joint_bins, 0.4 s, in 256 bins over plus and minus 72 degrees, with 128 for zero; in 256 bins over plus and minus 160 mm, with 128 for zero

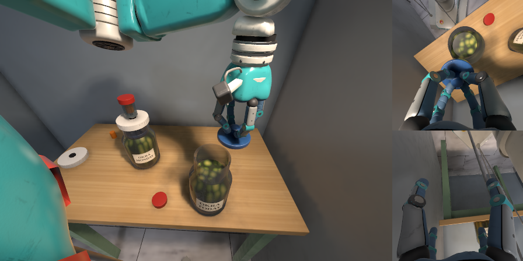R joints -39 17 -20 101 57 -30 -110, 165 -182 729, 49 52 -70, -5 81 58, 126, tips 0 -73 123, 72 0 123, 0 72 123, -72 0 123. L joints 57 40 -59 116 70 -99 40, 372 142 1012, 1 1 -100, -77 64 0, 17, tips 0 15 123, 16 0 123, 0 -16 123, -15 0 122. Torso joints 578. Base. Head 40 38. Camera 142 56 1185, 60 51 -62, 64 -77 0

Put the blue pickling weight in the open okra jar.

128 128 128 128 128 128 128 255 128 128 128 128 128 128 128 128 128 128 128 128 123 137 121 146 124 133 125 3 128 128 128 128 128 128 128 128 128 128 128 128 129 128 128 128 128 128
